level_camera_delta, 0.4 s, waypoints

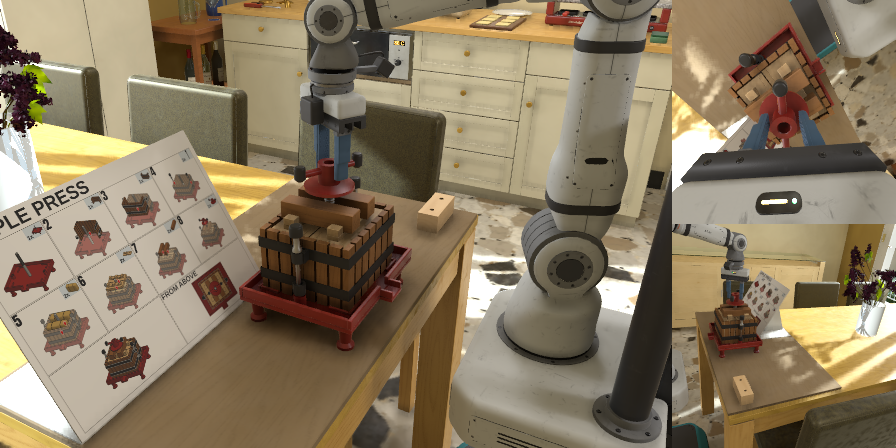R -7 367 892, -1 100 0, 54 0 -84, 42. Camera 625, 0 46 89, 100 0 0

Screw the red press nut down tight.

R504471494500500499500
